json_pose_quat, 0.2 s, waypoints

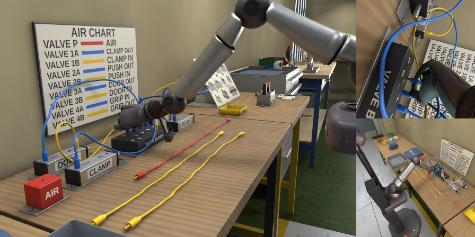R 799 94 70, 70 -55 -46, 61 79 0, 3, tips 18 33 107, 19 56 109, 6 45 62, -10 42 56, -22 42 51. Base. Camera 126 967 366, 45 -86 -24, -89 -46 -2
{"arm": {"position": [0.799, 0.094, 0.070], "rotation": [0.493, 0.276, 0.807, -0.170], "gripper": 0.003, "thumb": [0.018, 0.033, 0.107], "index": [0.019, 0.056, 0.109], "middle": [0.006, 0.045, 0.062], "ring": [-0.010, 0.042, 0.056], "little": [-0.022, 0.042, 0.051]}, "base": [0.000, 0.000, 0.000]}

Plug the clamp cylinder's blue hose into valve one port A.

{"arm": {"position": [0.798, 0.092, 0.066], "rotation": [0.496, 0.276, 0.805, -0.171], "gripper": 0.000, "thumb": [0.019, 0.049, 0.097], "index": [0.023, 0.037, 0.097], "middle": [0.006, 0.045, 0.063], "ring": [-0.010, 0.041, 0.057]}}
